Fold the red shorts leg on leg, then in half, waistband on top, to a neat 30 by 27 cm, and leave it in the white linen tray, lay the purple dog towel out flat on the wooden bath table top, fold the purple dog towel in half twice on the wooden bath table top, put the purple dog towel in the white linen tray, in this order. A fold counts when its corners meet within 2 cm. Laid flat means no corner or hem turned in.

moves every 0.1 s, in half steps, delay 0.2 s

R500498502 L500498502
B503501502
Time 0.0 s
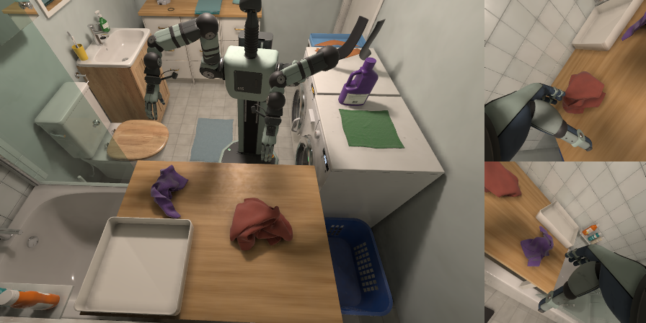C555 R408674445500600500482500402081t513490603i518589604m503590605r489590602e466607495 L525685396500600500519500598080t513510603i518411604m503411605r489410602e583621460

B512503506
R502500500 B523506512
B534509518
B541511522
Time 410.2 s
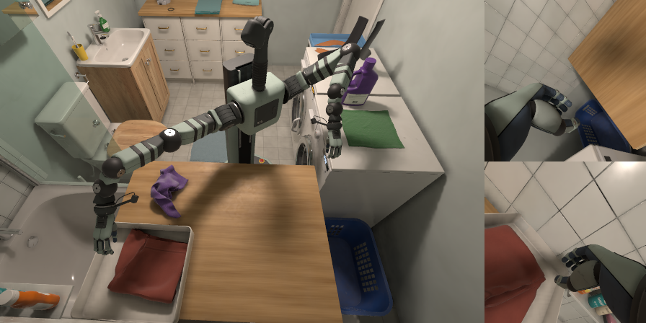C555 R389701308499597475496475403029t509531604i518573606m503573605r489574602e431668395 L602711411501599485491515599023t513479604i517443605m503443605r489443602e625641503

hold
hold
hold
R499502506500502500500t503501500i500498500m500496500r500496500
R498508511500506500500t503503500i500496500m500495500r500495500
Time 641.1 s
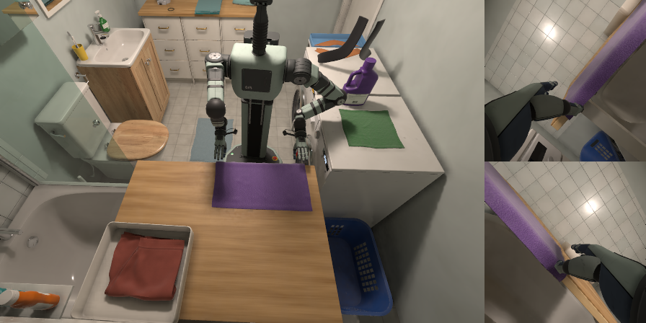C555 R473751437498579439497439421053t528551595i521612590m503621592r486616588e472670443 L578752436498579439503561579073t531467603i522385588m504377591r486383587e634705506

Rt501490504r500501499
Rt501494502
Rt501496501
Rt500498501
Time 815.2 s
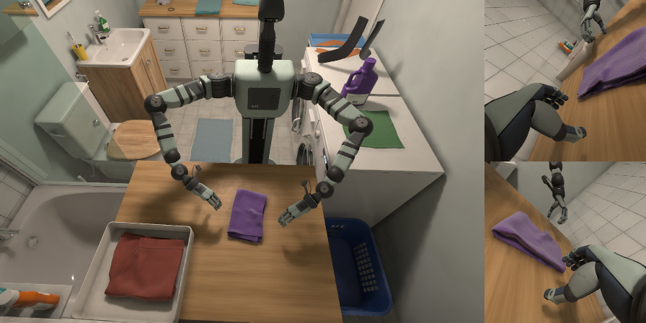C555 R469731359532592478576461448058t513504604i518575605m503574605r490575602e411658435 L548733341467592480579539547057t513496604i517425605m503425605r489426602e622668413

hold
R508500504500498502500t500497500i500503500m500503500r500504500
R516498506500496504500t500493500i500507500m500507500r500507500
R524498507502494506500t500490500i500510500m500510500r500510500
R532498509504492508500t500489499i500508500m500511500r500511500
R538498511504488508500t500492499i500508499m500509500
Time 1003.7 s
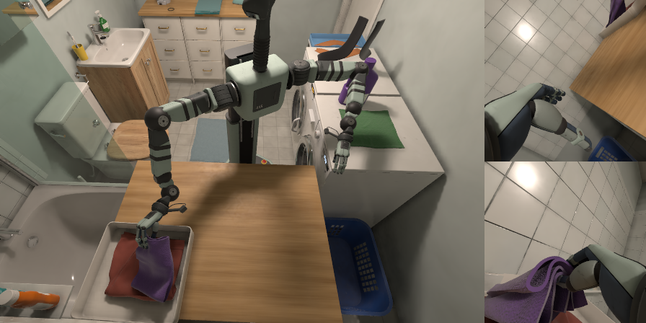C555 R417707306498555416442431456007t511528605i517547607m503548606r489540603e424646401 L608717398488590459526543586080t512510603i518411604m503411606r490410602e644664503

hold
R500496504
hold
hold
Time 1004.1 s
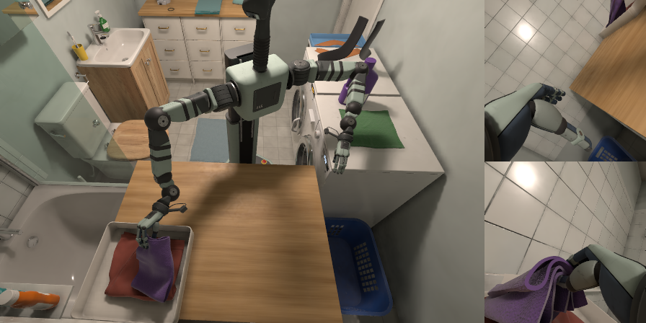C555 R417707307498555416442431457007t511528605i517547607m503548606r489540603e424646402 L608717398488590459526543586080t512510603i518411604m503411606r490410602e644664503

hold
R502500503
R504504507
R506510510502498499500
R507514512503498498500
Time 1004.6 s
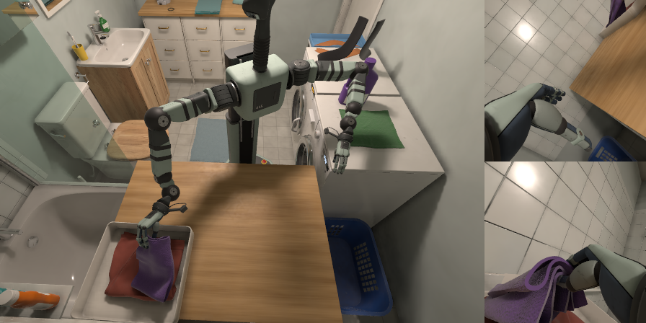C555 R418708307498555416442431457007t511528605i517547607m503548606r489540603e424646401 L608717398488590459526543586080t512510603i518411604m503411606r490410602e644664503

R510516513503498498500
R510518513503498498500
R508520514505496497500
R506520515505496497500
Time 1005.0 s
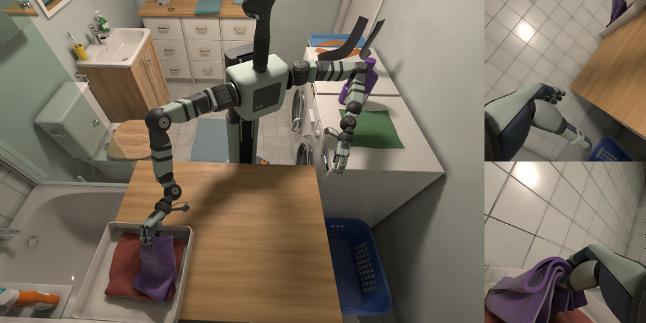C555 R420712309500557418442433454007t511528605i517547607m503548606r489540603e425647401 L608717398488590459526543586080t512510603i518411604m503411606r490410602e644664503

R506520515504498500500
R505520513506498499500
R504520511508496498500
R503520512508494498500
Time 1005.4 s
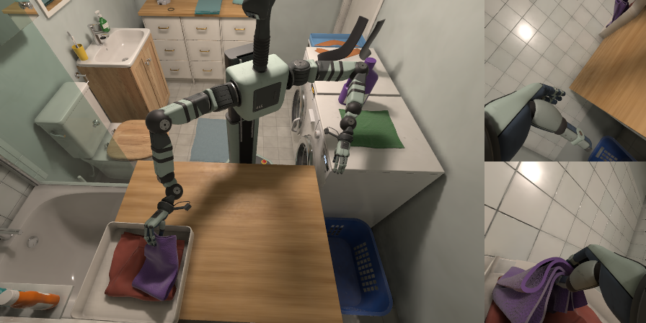C555 R421717311503560420442436449007t511528605i517547607m503548606r489540603e425648400 L608717398488590459526543586080t512510603i518411604m503411606r490410602e644664503

R503520512511494498500
R503520510513494499500
R502518508513494499500
R501514509512494500500
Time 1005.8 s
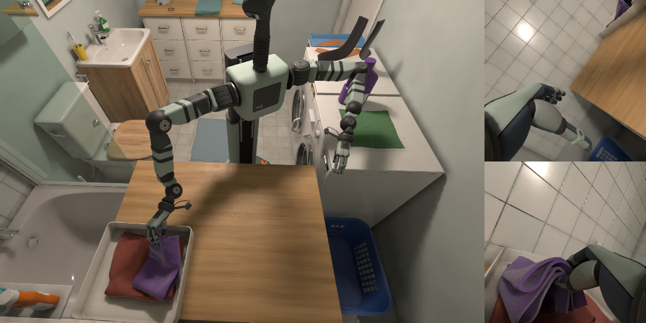C555 R422722313507567426444441442007t512528605i517547606m503548606r489540603e425648400 L608717398488590459526543586080t512510603i518411604m503411606r490410602e644664503

R500510507507496500500
R500506504504498500500
hold
hold
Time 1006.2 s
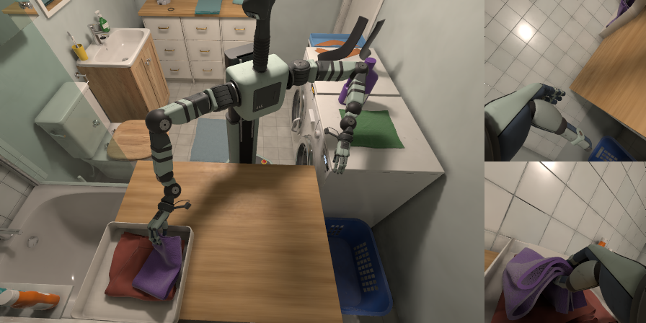C555 R422726315509571431446445437007t512528605i517547606m503548606r489540603e425648400 L608717398488590459526543586080t512510603i518411604m503411606r490410602e644664503

hold
hold
hold
R501498502
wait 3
Re511494491
R499496503e538482471
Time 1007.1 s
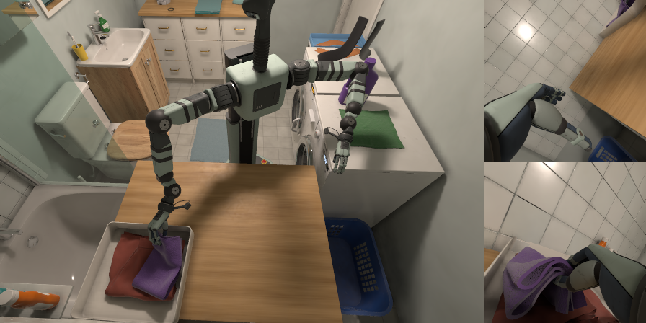C555 R422726314509571431446445436007t512528605i517547606m503548606r489540603e425648400 L608717398488590459526543586080t512510603i518411604m503411606r490410602e644664503

R499498503e562476455
R499498503e573482450
R499496503e575490454
Re573492462
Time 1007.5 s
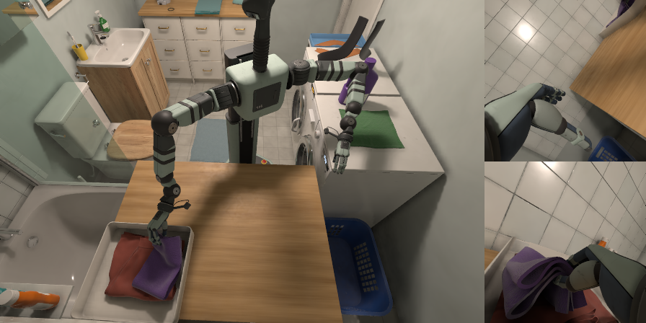C555 R422726314509571431446445436007t512528605i517547606m503548606r489540603e437644392 L608717398488590459526543586080t512510603i518411604m503411606r490410602e644663503

R498496504e574502464
Re578510466
R499496503e573516471
Re567520477
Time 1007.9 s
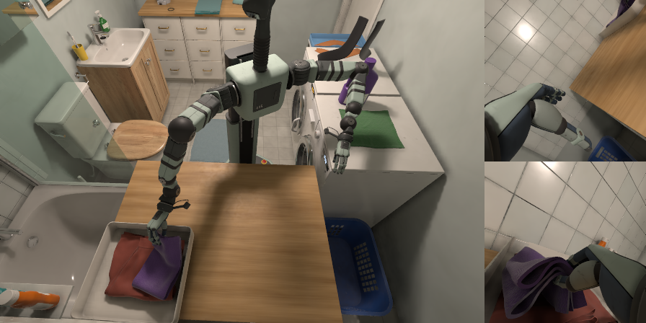C555 R422726314510572431446446436007t512528605i517547606m503548606r489540603e453644384 L608717398488590459526543586080t512510603i518411604m503411606r490410602e644663503

R499496503e565524480
Re560530484
R499496503498500501500e560534488
Re555538491
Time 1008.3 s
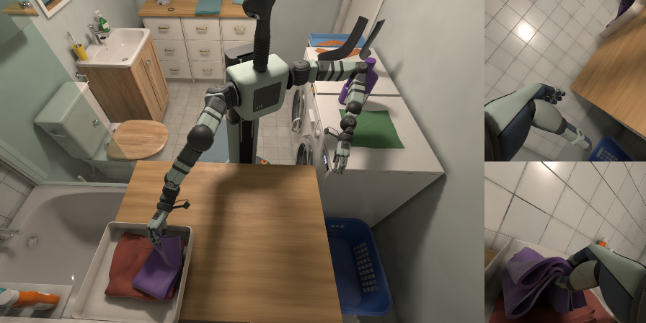C555 R422726314510572431446446436007t512528605i517547606m503548606r489540603e468650379 L608717398488590459526543586080t512510603i518411604m503411606r490410602e644663503

R500494500e544530495
R498490497e522514499
R495484491499500503500
R493476488499498505500
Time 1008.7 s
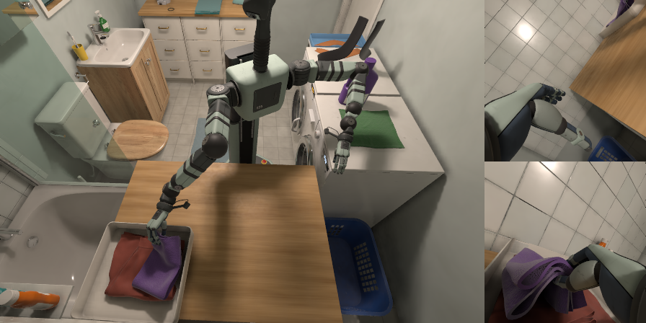C555 R422725314509572431446446436007t512528605i517547606m503548606r489540603e477656378 L608717398488590459526543586080t512510603i518411604m503411606r490410602e644664503

R493472483499496505500
R491468480500496504500
R491466480501496506500
R491464477500494507500
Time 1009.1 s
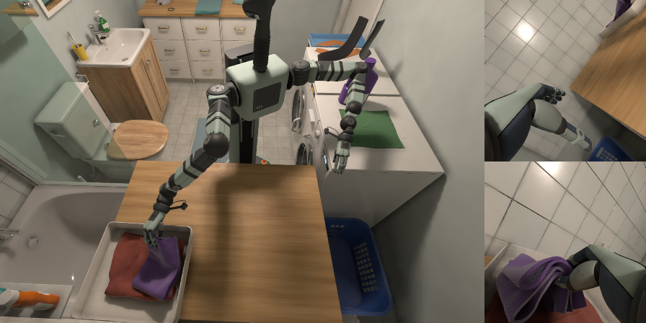C555 R420719310508572431450443435007t512528605i517547606m503548606r489540603e478655378 L608717398488590459526543586080t512510603i518411604m503411606r490410602e644664503

R491464477499494505500
R491464477499496505500
R494464478498496508500
R496464477498494508500
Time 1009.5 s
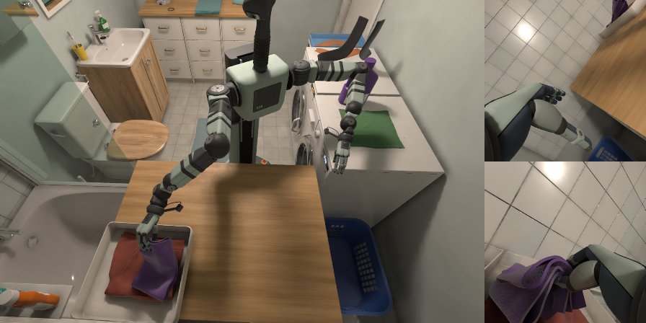C555 R418712305507572431455441433007t512528605i517547606m503548606r489540603e479655378 L608717398488590459526543586080t512510603i518411604m503411606r490410602e644664503

R495466475498494508500
R493466476499494510500
R493466476499492510500
R495466475499492510500
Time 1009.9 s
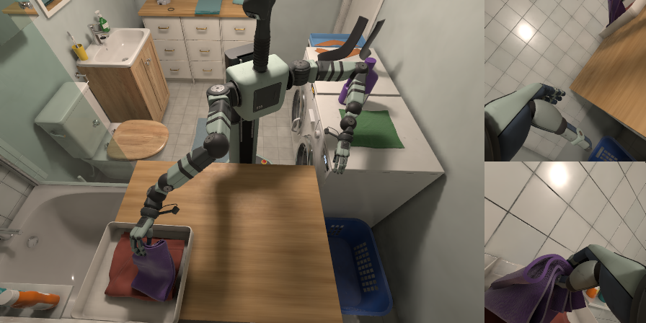C555 R417705299506572430462437432007t512528606i517547606m503548606r489540603e478655378 L608717398488590459526543586080t512510603i518411604m503411606r490410602e644664503

R495466475497494511500
R497466474496494509500
R497466474496492509500e486512496
R494468474499492510500e484512500
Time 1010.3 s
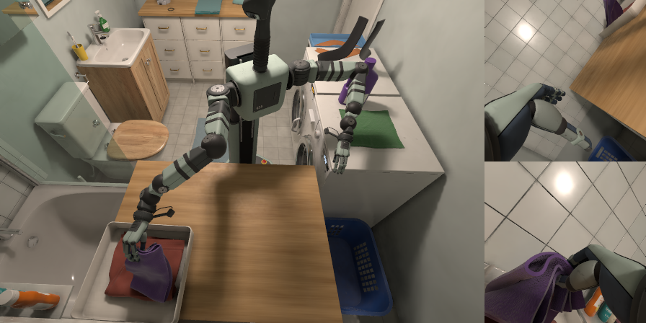C555 R416698292504571430471433431007t513528606i517547606m503548606r489540603e475656378 L608717398488590459526543586080t512510603i518411604m503411606r490410602e644664503

R496470473499494510500
R498468473496494509500
R497466474496494509500
R497466474498494508500
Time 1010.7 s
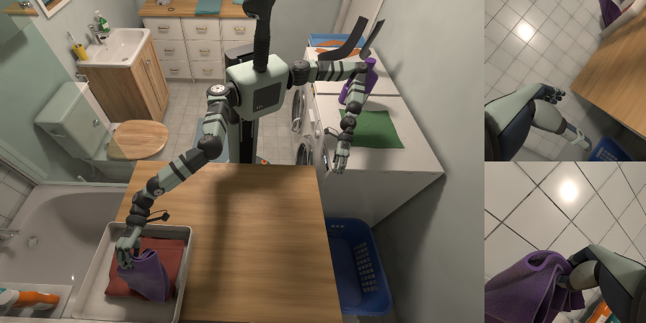C555 R415691286503570429480431431007t513528606i517547606m503548606r489540603e471657378 L608717398488590459526543586080t512510603i518411604m503411606r490410602e644664503

R497464471498494508500
R497464471498494508500
R497468471498494508500
R498474469495494507500
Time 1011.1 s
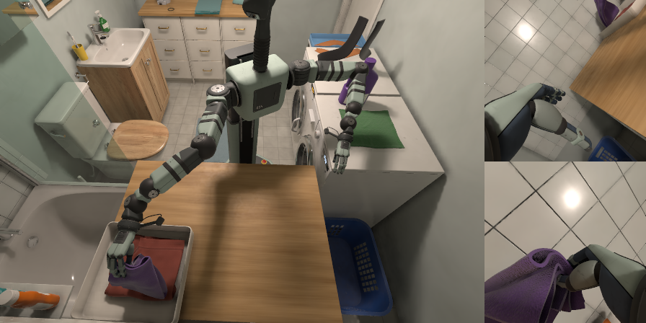C555 R415685280502570428487429431007t513528605i517547606m503548606r489540603e466657379 L608717398488590459526543586080t512510603i518411604m503411606r490410602e644664503

R498484469494496506500
R497494471496498505500
R492492479495500503500e440536516
R495490487494502501500
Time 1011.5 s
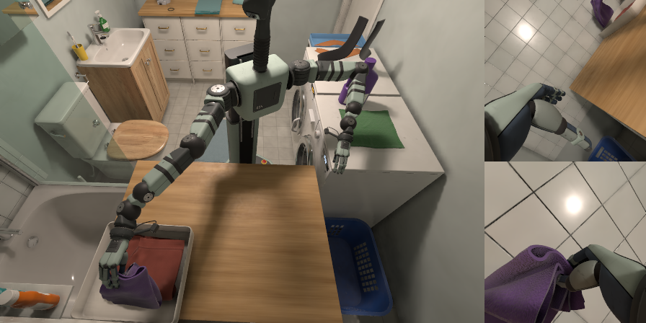C555 R414681271501568427494427432007t514528605i517547607m503548606r489540603e453661382 L608717398488590459526543586080t512510603i518411604m503411606r490410602e644664503

R509500495496498500500
R510502501
hold
R505498504
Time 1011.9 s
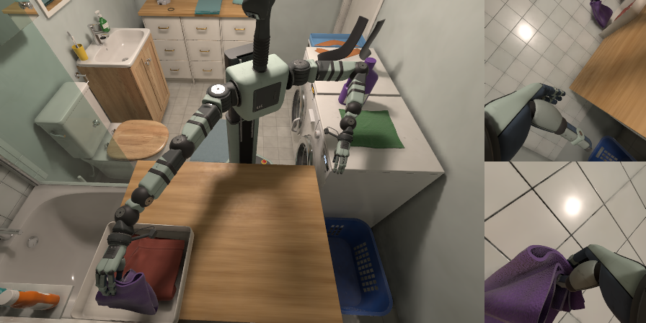C555 R414681269500566425494425434007t514528605i517547607m503548606r489540603e444665385 L608717398488590459526543586080t512510603i518411604m503411606r490410602e644663503

hold
hold
hold
hold
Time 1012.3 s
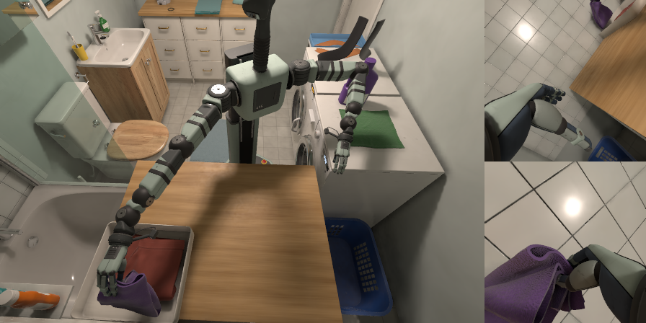C555 R414681269500566425494425434007t514528605i517547607m503548606r489540603e444666385 L608717398488590459526543586080t512510603i518411604m503411606r490410602e644663503

hold
hold
hold
hold
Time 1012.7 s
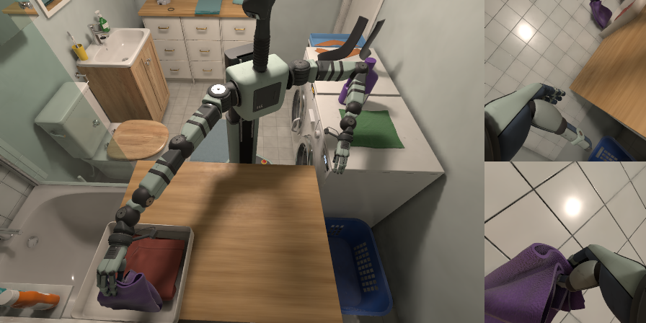C555 R414681269500566425494425434007t514528605i517547607m503548606r489540603e444666385 L608717398488590459526543586080t512510603i518411604m503411606r490410602e644663503

hold
hold
hold
hold
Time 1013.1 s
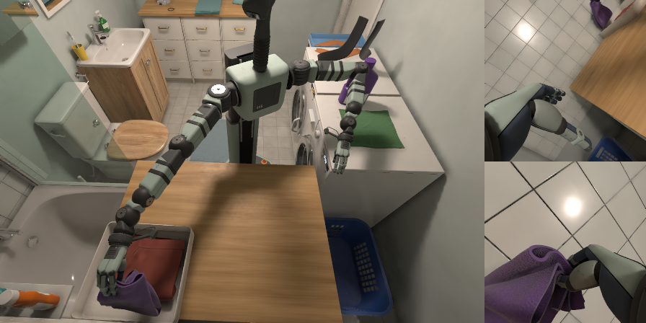C555 R414681269500566425494425434007t514528605i517547607m503548606r489540603e444666385 L608717398488590459526543586080t512510603i518411604m503411606r490410602e644663503

hold
hold
hold
hold
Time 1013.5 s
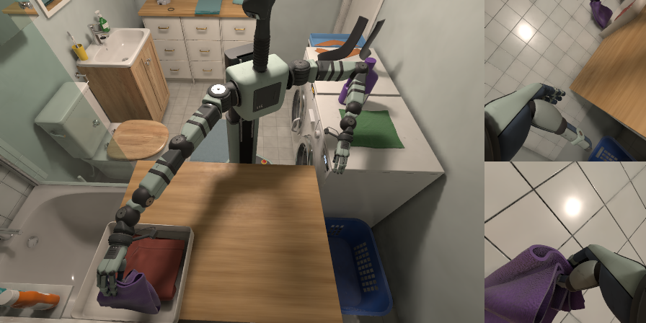C555 R414681269500566425494425434007t514528605i517547607m503548606r489540603e444666385 L608717398488590459526543586080t512510603i518411604m503411606r490410602e644663503

hold
hold
hold
hold
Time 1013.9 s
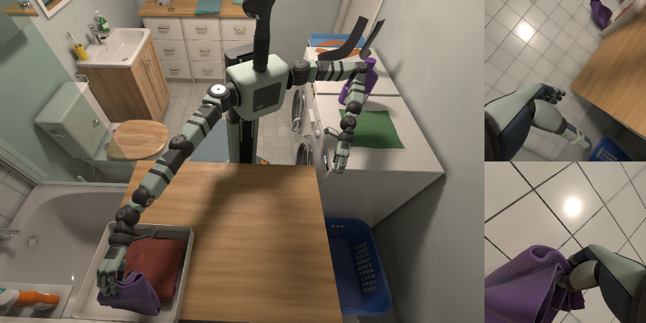C555 R414681269500566425494425434007t514528605i517547607m503548606r489540603e444666385 L608717398488590459526543586080t512510603i518411604m503411606r490410602e644663503

hold
hold
hold
hold
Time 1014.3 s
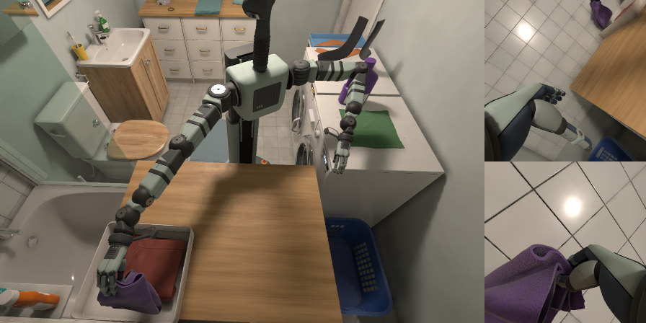C555 R414681269500566425494425434007t514528605i517547607m503548606r489540603e444666385 L608717398488590459526543586080t512510603i518411604m503411606r490410602e644663503

hold
hold
hold
hold
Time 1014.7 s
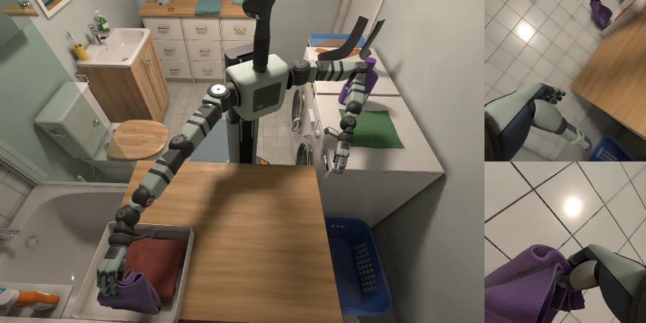C555 R414681269500566425494425434007t514528605i517547607m503548606r489540603e444666385 L608717398488590459526543586080t512510603i518411604m503411606r490410602e644663503

hold
hold
hold
R501502506
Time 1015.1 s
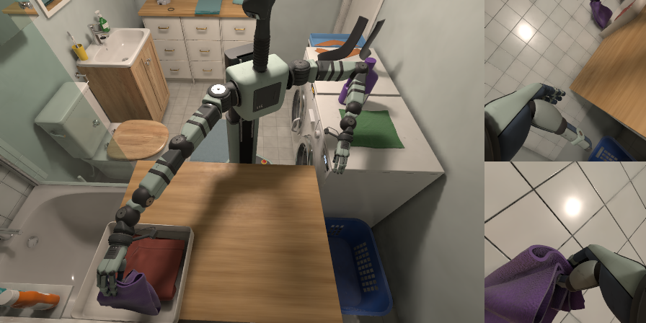C555 R414681269500566425494425434007t514528605i517547607m503548606r489540603e444666385 L608717398488590459526543586080t512510603i518411604m503411606r490410602e644663503

R501506506
R501512506
R502518508499500503500
R502524508e514522492
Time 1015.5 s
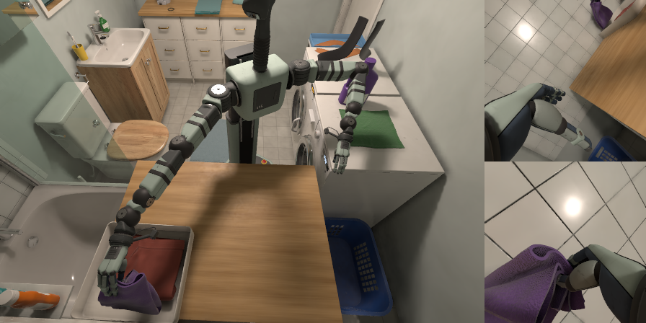C555 R414683269500566425494425434007t514528605i517547607m503548606r489540603e444667385 L608717398488590459526543586080t512510603i518411604m503411606r490410602e644663503

R503526510501500502500e529524490
R505524513
R502520515
R500520521
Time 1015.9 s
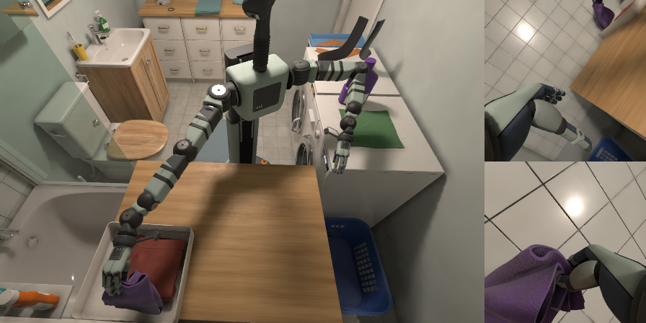C555 R414690270500566425495425434007t514528605i517547607m503548606r489540603e450671383 L608717398488590459526543586080t512510603i518411604m503411606r490410602e644663503

R499518526499500498500
R499516531498500497500
R499514531500500496500
R499512531500502493500
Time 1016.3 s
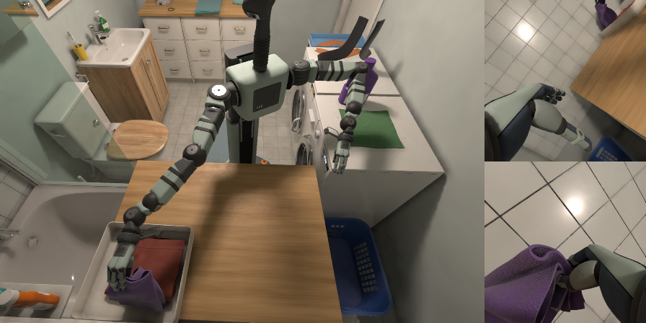C555 R414694274500566425494425434007t514528605i517547607m503548606r489540603e456673381 L608717398488590459526543586080t512510603i518411604m503411606r490410602e644663503

R500510532499502491500
R500508532499502491500
R500506532499502491500
R500506532498502489500
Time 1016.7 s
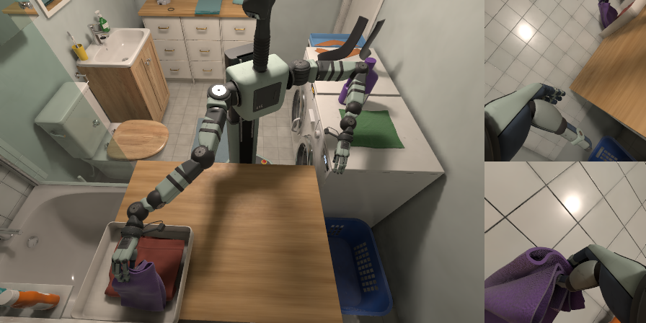C555 R413697280503566425489425435007t514528605i517547607m503548606r489540603e463674380 L608717398488590459526543586080t512510603i518411604m503411606r490410602e644663503

R500508532498502489500
R499510531501502490500
R501512530500502488500
R501512530498502489500
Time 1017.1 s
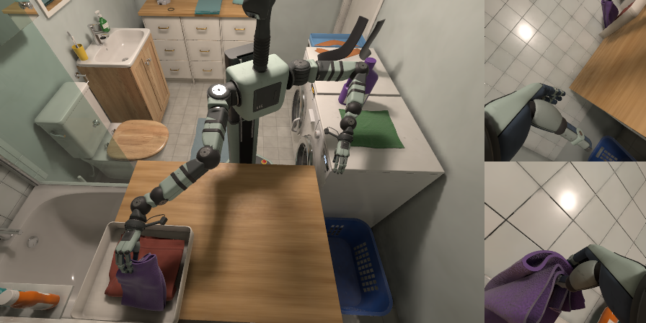C555 R413700287507565424481426435007t513528605i517547607m503548606r489540603e470673379 L608717398488590459526543586080t512510603i518411604m503411606r490410602e644663503

R501512530498504489500
R500514528499504487500
R502516527499504487500e512502500
R500516528499504487500e509502499
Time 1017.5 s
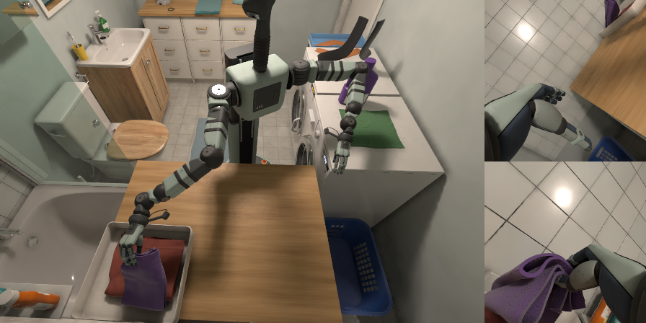C555 R414703293511563423473428436007t513528605i517547607m503548606r489540603e473672378 L608717398488590459526543586080t512510603i518411604m503411606r490410602e644663503

R500516528499504487500e510498501
R501514525498504489500
R500514521498502489500
R500510516499502491500
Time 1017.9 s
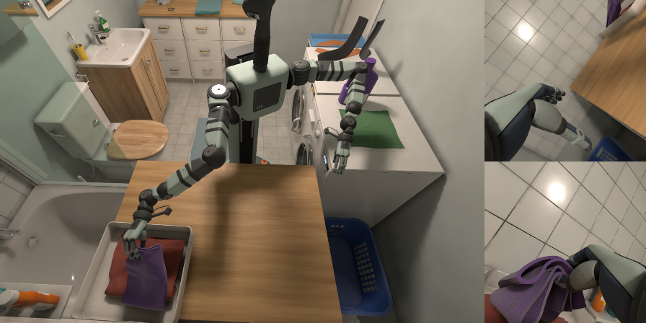C555 R414707298515561422464430438007t512528605i517547607m503548606r489540603e475672378 L608717398488590459526543586080t512510603i518411604m503411606r490410602e644663503

R500506512
R502502508499500498500
hold
hold
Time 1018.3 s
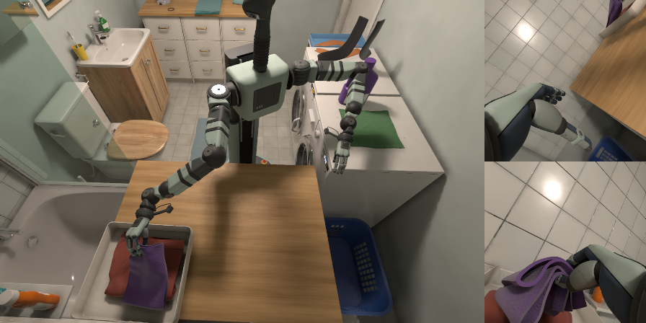C555 R414709300516560422461431439007t512528605i517547607m503548606r489540603e475671378 L608717398488590459526543586080t512510603i518411604m503411606r490410602e644663503

hold
R500500504
R501504509502502499500
R501508513
R502510515503502498500
R501512518502502496500
